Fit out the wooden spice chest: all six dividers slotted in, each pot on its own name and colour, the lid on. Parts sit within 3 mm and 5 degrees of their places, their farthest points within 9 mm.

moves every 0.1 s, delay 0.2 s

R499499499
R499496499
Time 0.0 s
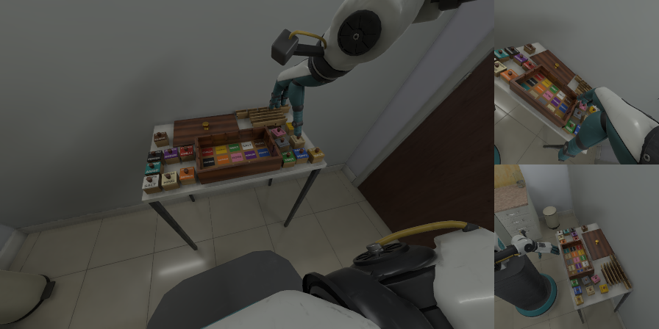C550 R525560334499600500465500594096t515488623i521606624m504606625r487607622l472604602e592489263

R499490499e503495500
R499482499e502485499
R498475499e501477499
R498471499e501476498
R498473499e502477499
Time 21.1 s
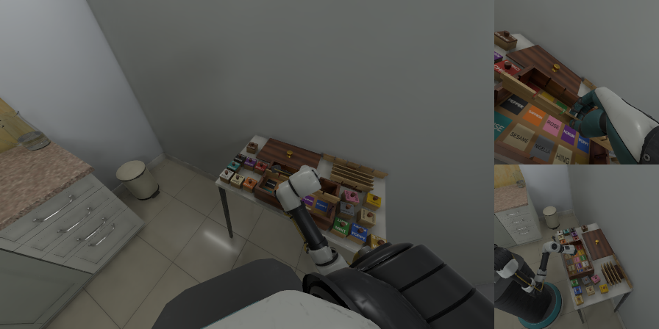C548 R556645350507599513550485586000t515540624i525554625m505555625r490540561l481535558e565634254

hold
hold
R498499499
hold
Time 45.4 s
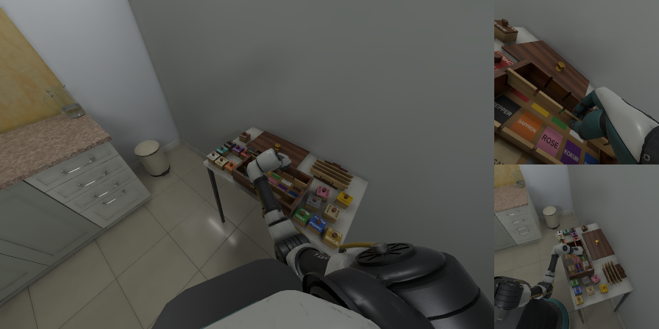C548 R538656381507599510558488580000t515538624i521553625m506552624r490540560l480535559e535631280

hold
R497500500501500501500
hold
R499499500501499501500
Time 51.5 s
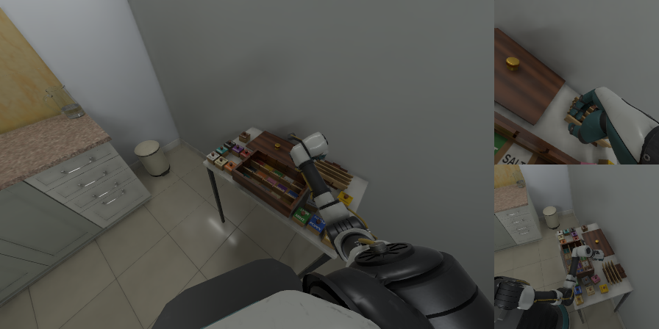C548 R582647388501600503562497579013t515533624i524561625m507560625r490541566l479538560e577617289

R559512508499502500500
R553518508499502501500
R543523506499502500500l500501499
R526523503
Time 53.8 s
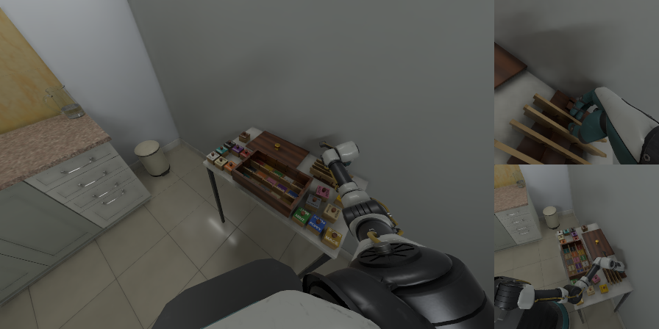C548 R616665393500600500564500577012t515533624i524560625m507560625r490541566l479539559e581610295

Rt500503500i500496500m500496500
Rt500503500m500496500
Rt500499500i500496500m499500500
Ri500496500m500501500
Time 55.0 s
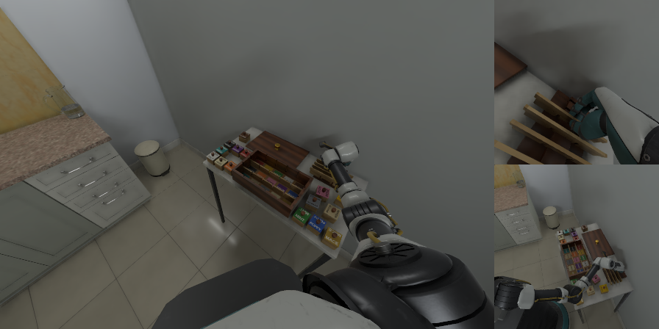C548 R616666393500600500564500577000t515540623i524554625m506554625r490540563l480537558e581610295

Rl501499501
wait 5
R499495499
R499491499
R499482499
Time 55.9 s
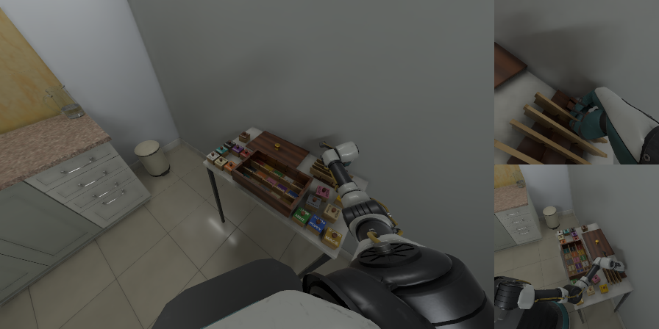C548 R616666393500600500564500577000t515540623i523554625m506554625r490540563l481535558e581610295

R498473498
R491461498500497500500
R483453498500493500500
R471457498500487500500
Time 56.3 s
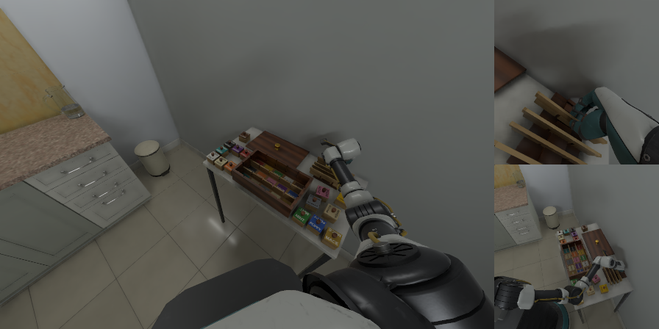C548 R615659393500600500564500577000t515540623i523554625m506554625r490540563l481535559e585608293

R462466498501483500500
R456477498501481500500
R454484498500480500500
R454490499500480500500
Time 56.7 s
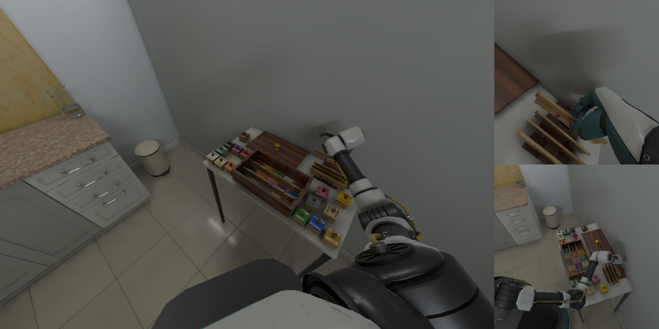C548 R604644393501600501550499587000t515540623i523554625m506554625r490540563l481535559e590607290

R454493499501480500500
R453495498501480500500
R454496498501480500500
R454498498501480501500
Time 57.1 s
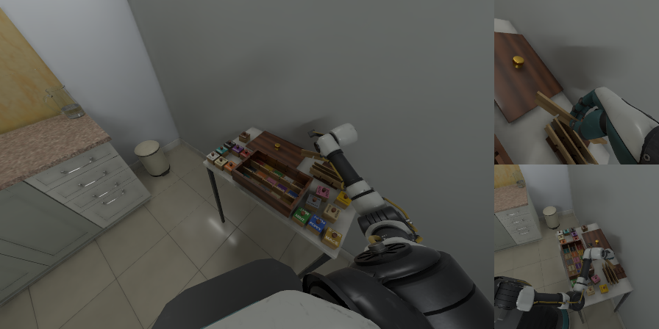C548 R587641392501600502525498597000t515540623i523554625m506554625r490540563l481535559e588610289

R454498498501479501500
R454498498501479500500
R454499498501480500500
R454499499501480501500
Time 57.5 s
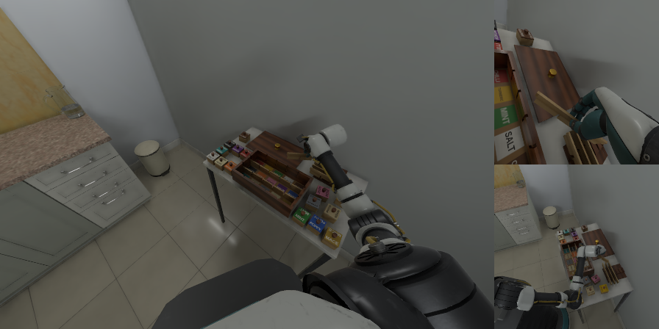C548 R569640392500600503497497600000t515540623i523554625m506554625r490540563l481535559e581614289

R454499498500480501500
R454499498500480500500
R454499498501480500500
R455500498501480501500
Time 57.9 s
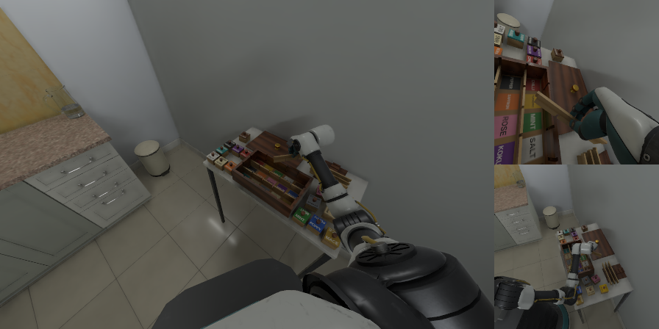C548 R551641392498600504470496595000t515540623i523554625m506554625r490540563l481535559e571618292

R455500498501480501500
R455501498501480501500
R454501498501480501500
R456503498500480501500
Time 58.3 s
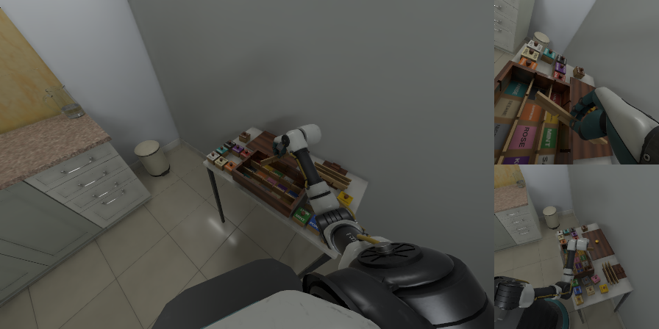C548 R534641391497600505446494584000t515540623i523554625m506554625r490540563l481535559e560620296

R459504498500482501500
R468506498500486500500
R478506498501490500500
R488505498
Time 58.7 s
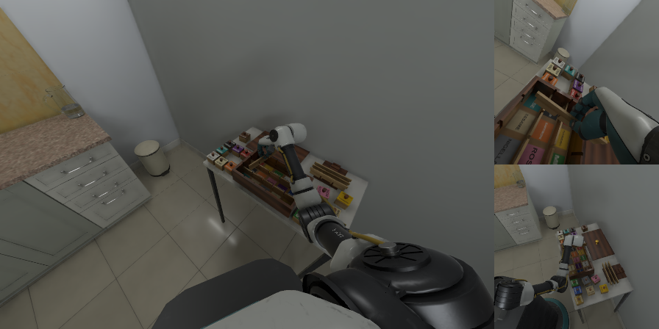C548 R517643391495600504426493567000t515540623i523554625m506554625r490540563l481535559e549619299

R495502499500498501500
R498501499
hold
hold
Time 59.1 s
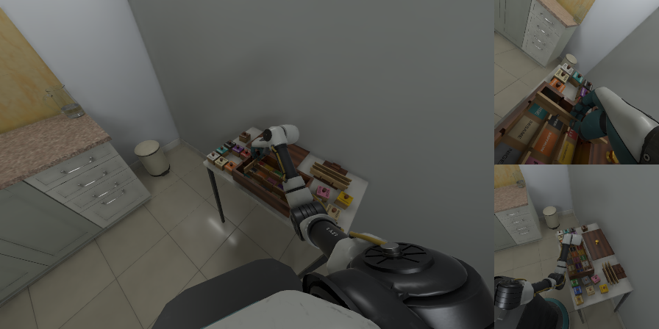C548 R513646391494600504422493562000t515540623i523554625m506554625r490540563l481535559e547619300

R499498498
hold
hold
hold
hold
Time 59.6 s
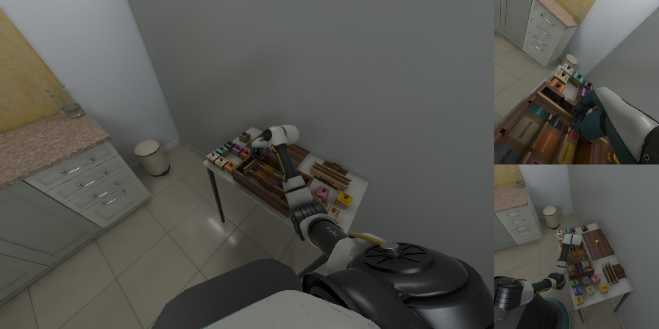C548 R513646391494600504422493562000t515540623i523554625m506554625r490540563l481535559e547619300

hold
R500500498501499499500
R500501498501498499500
R500502498
R500502499
R499502499501499500500
R498501499501498499500
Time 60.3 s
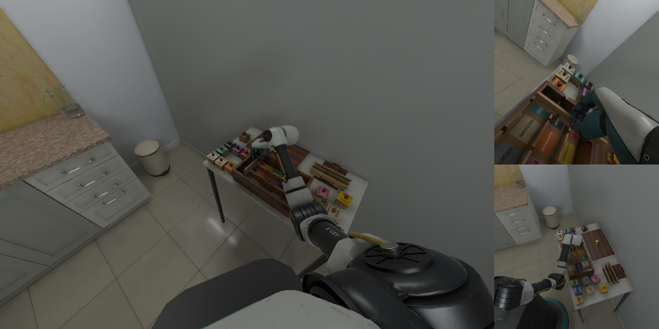C548 R513647391495600504421493561000t515540623i523554625m506554625r490540563l481535559e547619299

R497501499501497499500
R497501499502497498500
R498502498
R499503497502500499500
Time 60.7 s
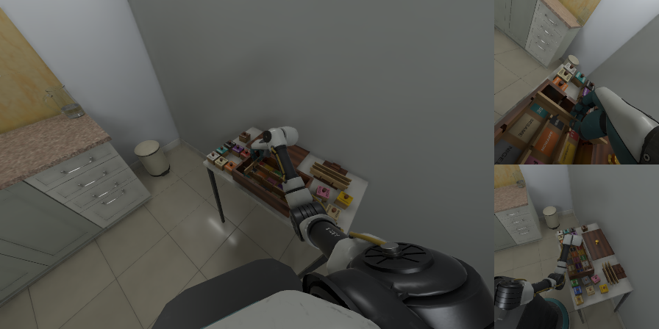C548 R513648391495600505419493559000t515540623i523555625m506553625r490540563l481535559e546619299

R500504497501501499500
R501505496501502499500
R502506496
R501506497500500500500
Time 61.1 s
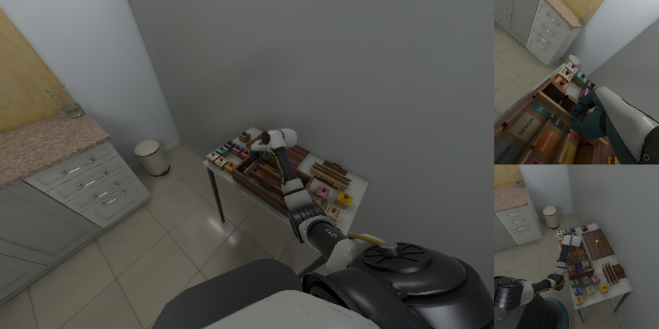C548 R513650390497600507419493558000t515540623i523555625m506553625r490540563l481535559e546621298

R499504499500500500500
R498502501500501500500
R497500501500503500500
R497500501500504500500
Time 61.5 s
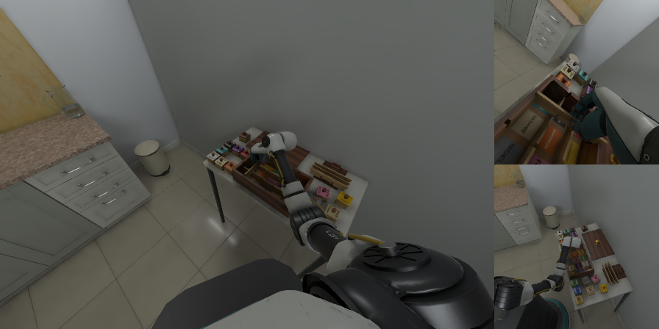C548 R513653390497600507420493559000t515540623i523554625m506554625r490540563l481535559e546621297

R497500500
R498501499500500501500
R499502497500498501500
R500502496
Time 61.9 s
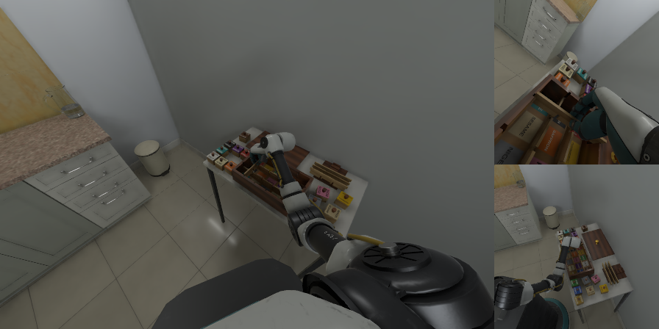C548 R513654391498600507422494562000t515540623i523554625m506554625r490540563l481535559e545622297

R500501496499499500500
R499499497
R499499498499499501500
R499499499499499501500
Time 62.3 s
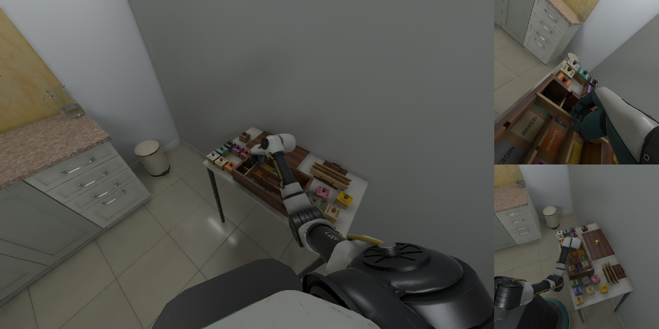C548 R513655390496600506421493560000t515540623i523554625m506554625r490540563l481535559e545622297

hold
R500498500
hold
R500498499500501500500
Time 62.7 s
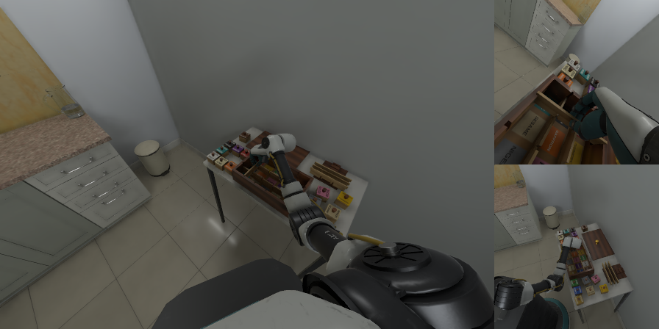C548 R512655390495600505420493560000t515540623i523554625m506554625r490540563l481535559e546621297

hold
hold
hold
hold
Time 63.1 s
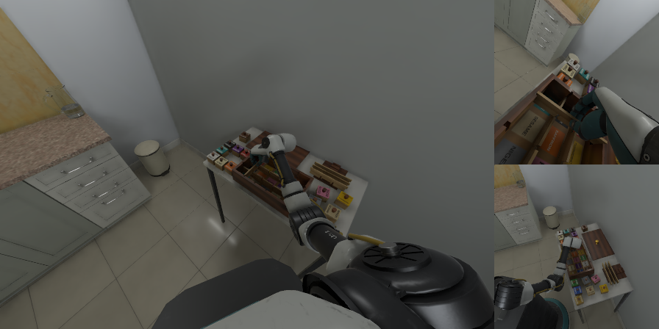C548 R513655390495600505421493560000t515540623i523554625m506554625r490540563l481535559e546621297

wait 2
R499499499
R499502499502500500500
R499504498503500499500
R499504498501500500500
R499504498499500502500
R499504498497500503500
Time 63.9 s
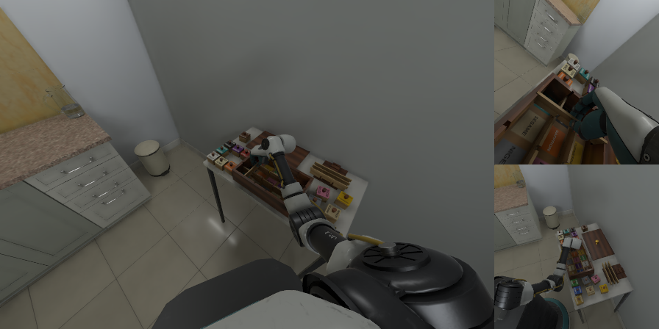C548 R513657390496600507421492560000t515540623i523554625m506554625r490540563l481535559e546622296

R500504499496500504500
R500502500
R501501500
R501500500
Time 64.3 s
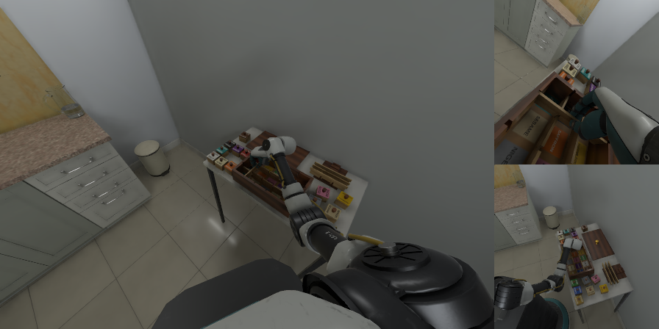C548 R512659390492600503421492561000t515540623i523554625m506554625r490540563l481535559e547621297

R500500500502500498500
R499500499
R499501499502500498500
R499502498
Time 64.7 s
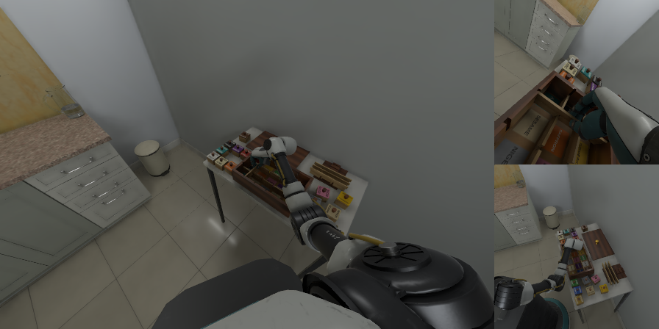C548 R513660390492600504421492560000t515540623i523554625m506554625r490540563l481535559e546621297

R499504498501500499500
R499505498
R499505498
R499504498
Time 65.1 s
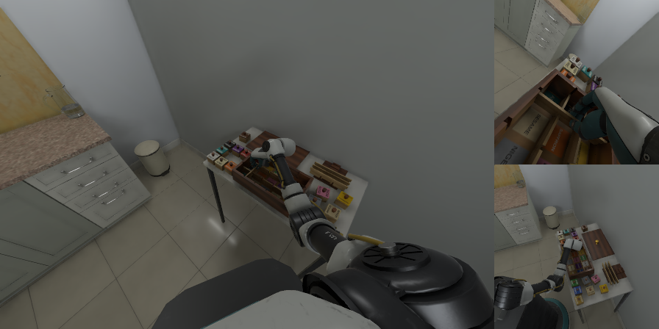C548 R513661390494600505421492560000t515540623i523554625m506554625r490540563l481535559e546622296

R499504499
R499505499
R499505499
R499503498
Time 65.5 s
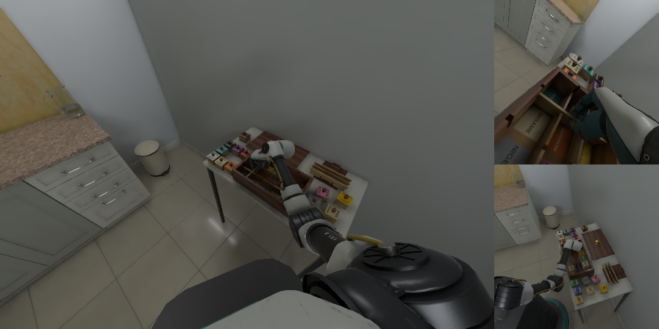C548 R513664390494600505421492560000t515540623i523554625m506554625r490540563l481535559e545622296

hold
hold
R500499499t503521491i498490496m499489495
R500498499t501505498i500498499m500497499
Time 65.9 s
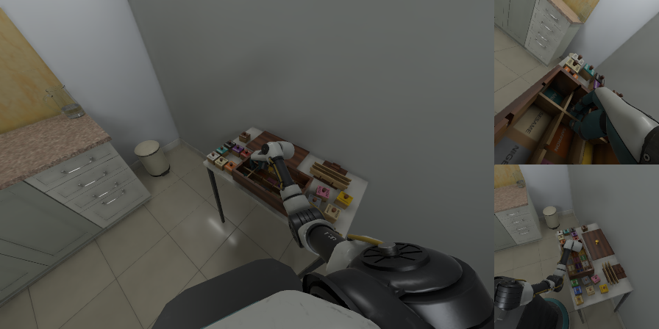C548 R512665390494600506421492560000t515540623i523554625m506554625r490540563l481535559e545622296

R500497499t500498500i500501500m500501500
Rt500496500i500503500m500503500
R499498498t500496500i500504500m500505500
hold
R499498498m500504500r500500501l499501500
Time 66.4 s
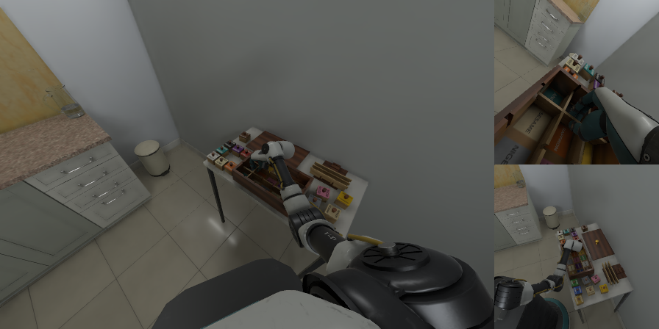C548 R513664390494600505421492560005t515536624i523557625m506556625r490540563l481535559e545622296

Rt500499500i500501500r500500502
Rt500499501l499502500
R500496499
R501492499i501501501r500500501
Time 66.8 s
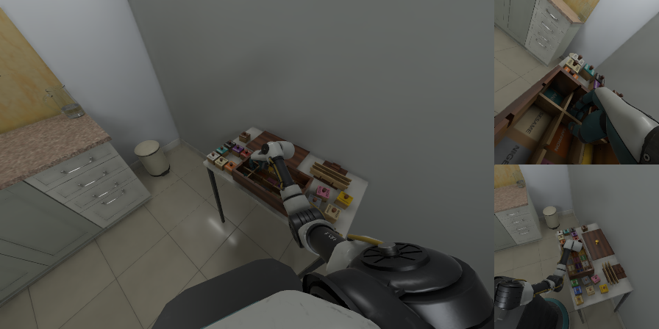C548 R512664390494600505421492560011t515534624i523560625m506561625r490540565l479536559e545622296

R503485499500502500500l500501500
R507479499500504500500i500501500
R518474498500509500500l500501501
R529471498500514499500
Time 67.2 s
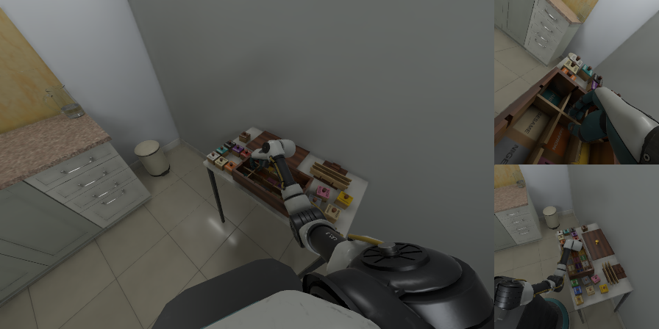C548 R514660390494600505422492562012t515533625i524561626m506561625r490540566l479538559e547622296

R538474498500518499500l500501501
R541480498499520499500
R542486497499520500500
R541489498499520500500
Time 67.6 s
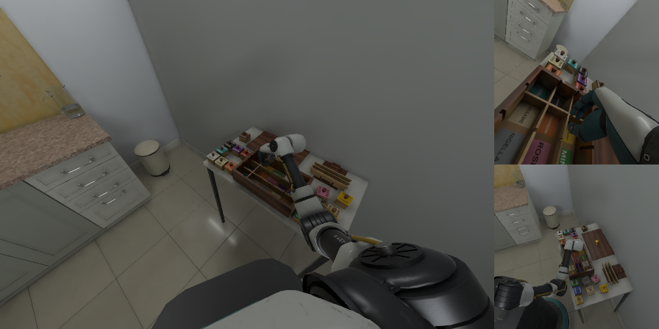C548 R527651390496600506438493578013t515533625i523561625m506561625r490540566l479539560e557623293

R542491498499520499500
R542493498499520499500
R542495498499520499500
R542496498499521500500
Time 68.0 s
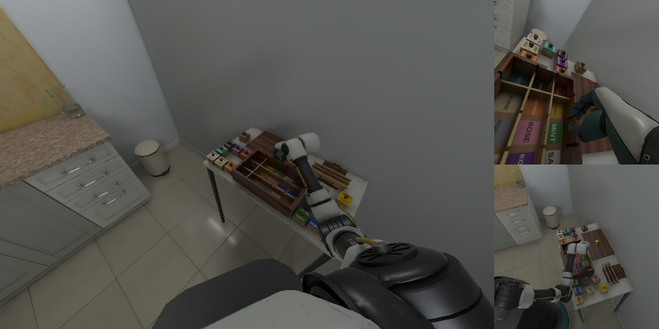C548 R544648389498600505461495592013t515533625i523561625m506561625r490540566l479539560e568621289

R542496498500521500500
R542497498500520500500
R543498498499520499500
R543499498499521499500
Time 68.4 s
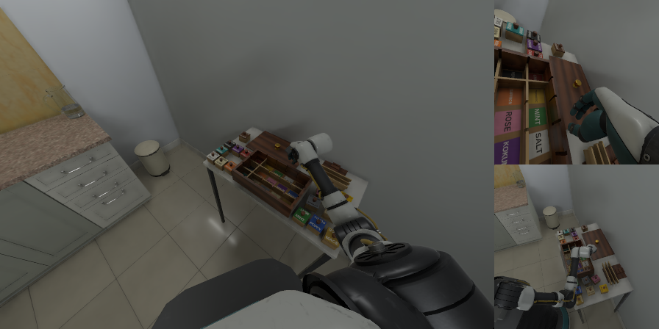C548 R560647389499600505487495599013t515533625i523561625m506561625r490540566l479539560e579618286

R542499498499521500500
R541500498499520500500
R542501498499520500500
R542503498499521500500
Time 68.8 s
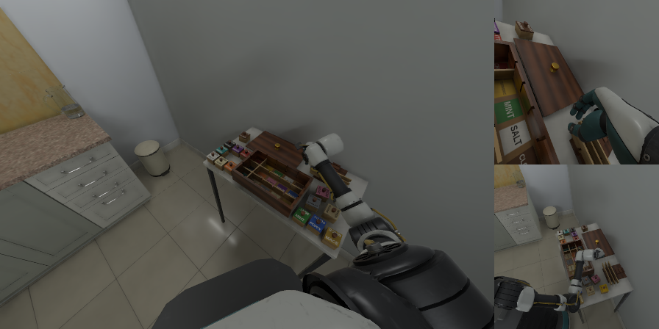C548 R577647388500600503515497599013t515533625i523561625m506561625r490540566l479539560e586614284

R543504498499521500500
R542506498499520500500
R542508498499520500500
R541512499499520500500
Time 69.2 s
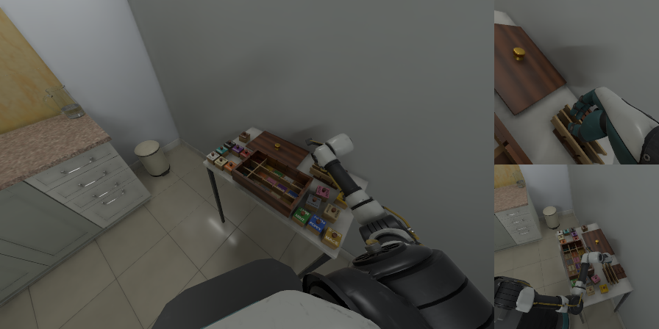C548 R594650388500600501542499591013t515533625i523561625m506561625r490540566l479539560e590610284

R536517499500518500500
R529521498500514500500
R518519498500509500500
R509514499500505499500
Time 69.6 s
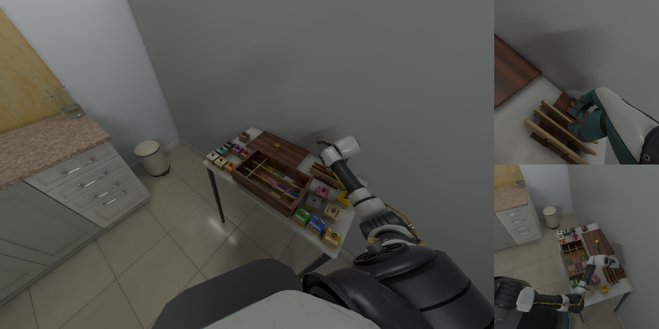C548 R609657388499600500562500578013t515533625i523561625m506561625r490540566l479539560e589610286

R502508499
R500504499
R499500499500500500500
hold
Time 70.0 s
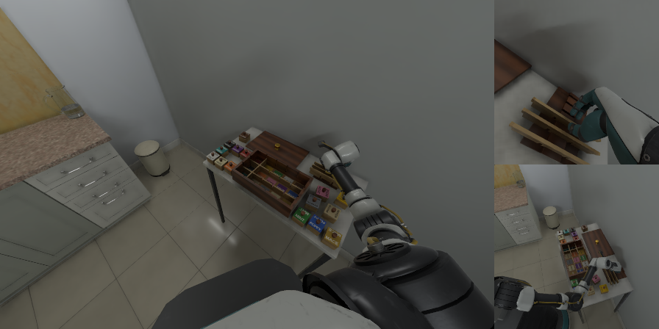C548 R611661388500600500566500575013t515533625i523561625m506561625r490540566l479539560e587611287

hold
R499502499
R499507498
R499509498
R499508499
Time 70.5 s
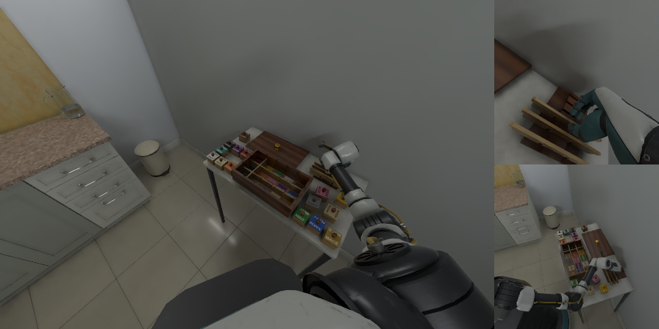C548 R611662388500600500566500575013t515533625i523561625m506561625r490540566l479539560e586612288

hold
hold
hold
R499498499
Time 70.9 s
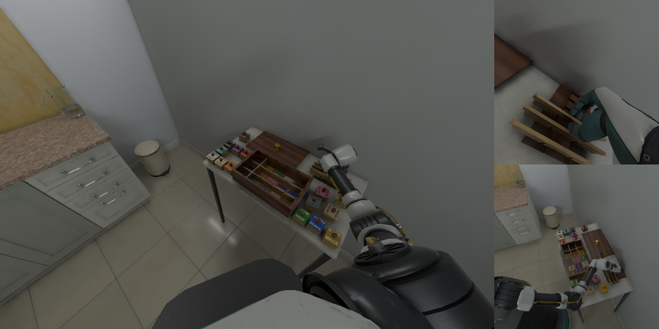C548 R611665387500600500566500575013t515533625i523561625m506561625r490540566l479539560e585612288

hold
Rt500506500i500496500m500495500
R499499499
Rt500506500i500495500m500495500
R499499499t500506500i500495500m500494500
Rt500501499i500495500m500499499
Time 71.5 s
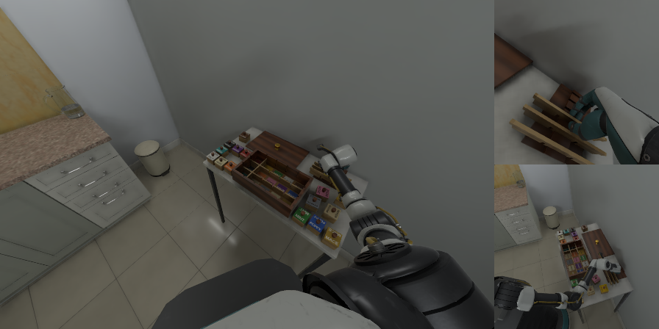C548 R611666388500600500566500575004t515538625i523558625m506557626r490540566l479539560e585613288

Rt500508497i500497499m500497498
Rt502522491i498492496m499491495r500500498l500500498
Rt504534484i497487493m499485492r500500497l501500497
Rt505535482i496484493m499483491
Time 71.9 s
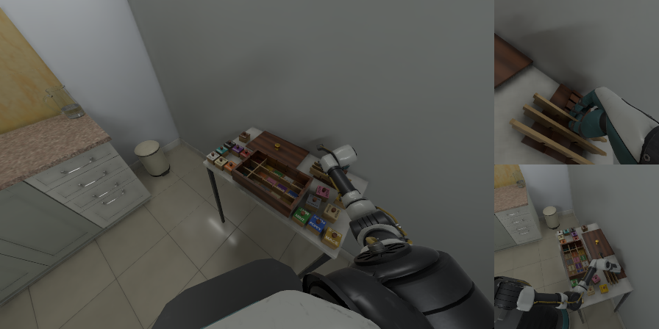C548 R611666388500600500566500575002t515539625i524555626m506556625r490540566l479539560e585613288

Ri497484492r500500497l501501497
Rr500500497
Ri497483492l502497501
Rl502497501
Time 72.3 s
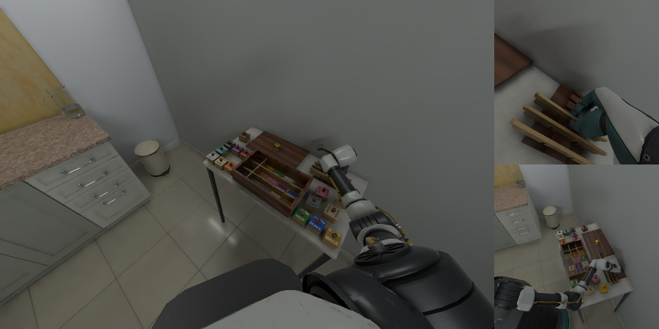C548 R611666388500600500566500575000t515541624i524555625m504555625r490540562l479540556e585613288

Rl502498502
Rm502483490l502498502
hold
hold
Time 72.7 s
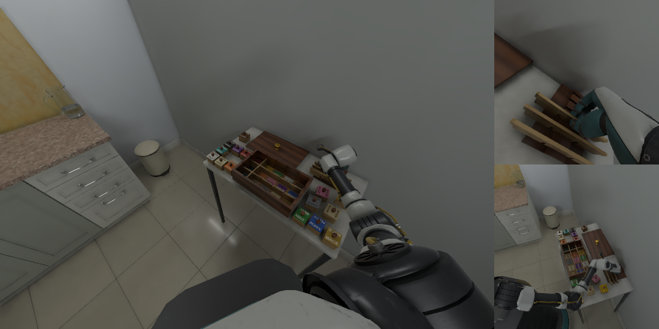C548 R611666388500600500566500575000t514541624i522556625m503555625r490540561l481537557e585613288

hold
hold
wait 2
R499495499
R499492499
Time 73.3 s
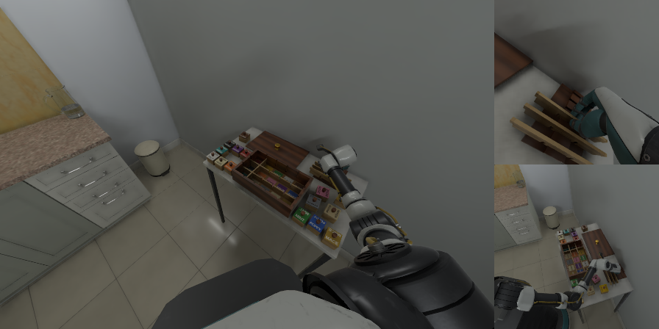C548 R611666387500600500566500575000t515541624i522556625m505555625r491540561l481535558e585613288

R499486499
R499479499500499500500
R495465499500497500500
R490455498500495500500
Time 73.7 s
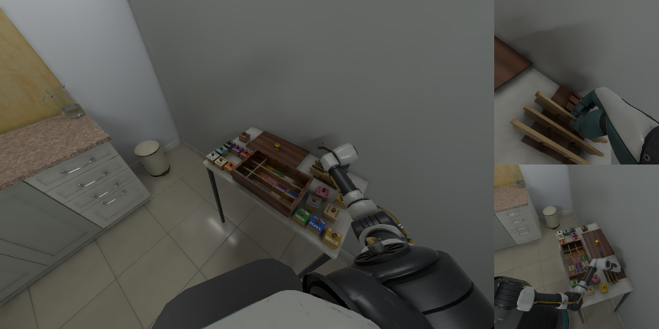C548 R611662388500600500565500576000t515541624i522556625m505555625r491540561l481535558e587611287

R480454497500490499500
R470462496500484499500
R463474496500480500500
R461482496501479500500
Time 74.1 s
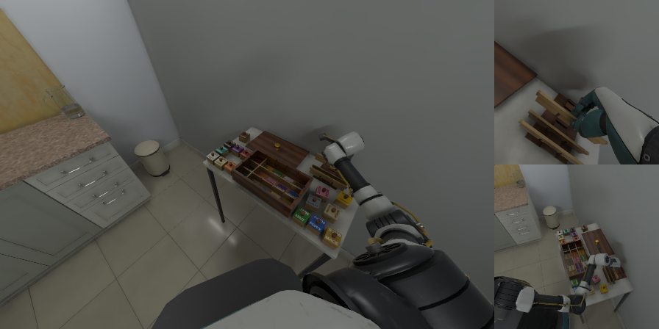C548 R604646387501600501555499583000t515541624i522556625m505555625r491540561l481535558e594606285

R460489496501479500500
R460492496501479500500
R460495496500479501500
R460496496501479501500
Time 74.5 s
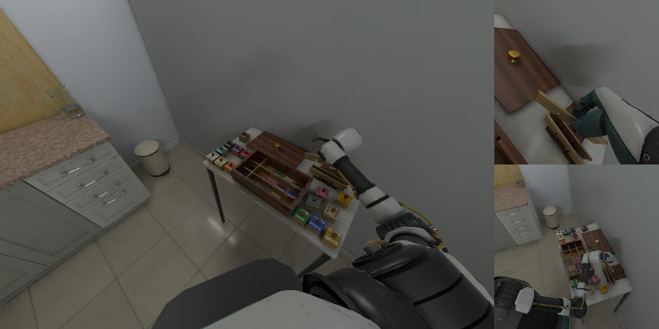C548 R590641386501600502530498595000t515541624i522556625m505555625r491540561l481535558e597605282

R460497496501479500500
R460498496501479500500
R460498497501479501500
R461499497501479501500
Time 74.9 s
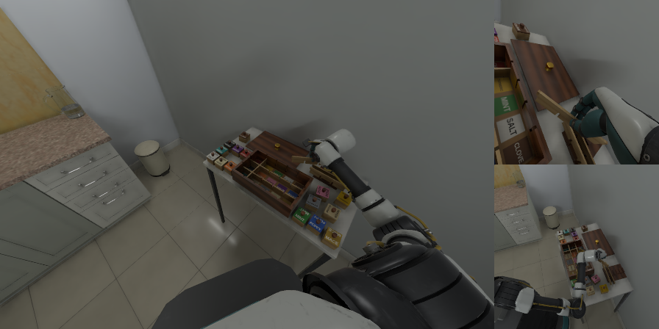C548 R574640384500600503502497600000t515541624i522556625m505555625r491540561l481535558e594608282

R460499497501479501500
R460499496500479500500
R460499496501479500500
R460499496501479500500
